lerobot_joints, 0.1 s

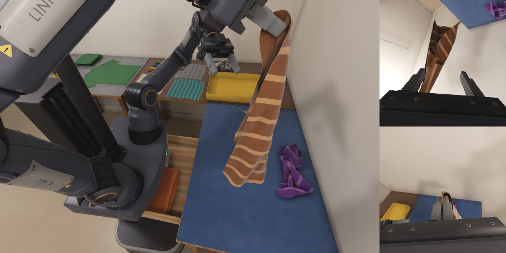R joints -38 3 7 69 -34 65 28, 466 -73 1489, 80 29 -52, 25 -96 -15, 2. L joints 65 65 132 108 -53 67 -173, 409 141 1292, 40 -83 -38, 83 51 -23, 77. Torso joints 575. Base. Camera 382 -400 1589, -13 68 -72, 99 14 -5
{"right_j1.pos": -38.1, "right_j2.pos": 3.3, "right_j3.pos": 7.1, "right_j4.pos": 69.4, "right_j5.pos": -34.0, "right_j6.pos": 64.5, "right_j7.pos": 27.7, "right_grip.pos": 2, "left_j1.pos": 65.1, "left_j2.pos": 65.2, "left_j3.pos": 131.7, "left_j4.pos": 108.1, "left_j5.pos": -52.7, "left_j6.pos": 66.7, "left_j7.pos": -172.7, "left_grip.pos": 70, "t1.pos": 575.0, "forward.pos": 0.0, "left.pos": 0.0, "turn_left.pos": 0.0}

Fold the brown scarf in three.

{"right_j1.pos": -38.2, "right_j2.pos": 3.3, "right_j3.pos": 7.1, "right_j4.pos": 69.2, "right_j5.pos": -34.0, "right_j6.pos": 64.8, "right_j7.pos": 27.7, "right_grip.pos": 0, "left_j1.pos": 59.2, "left_j2.pos": 70.7, "left_j3.pos": 135.2, "left_j4.pos": 108.0, "left_j5.pos": -58.8, "left_j6.pos": 72.6, "left_j7.pos": -172.5, "left_grip.pos": 70, "t1.pos": 574.0, "forward.pos": 0.0, "left.pos": 0.0, "turn_left.pos": 0.0}
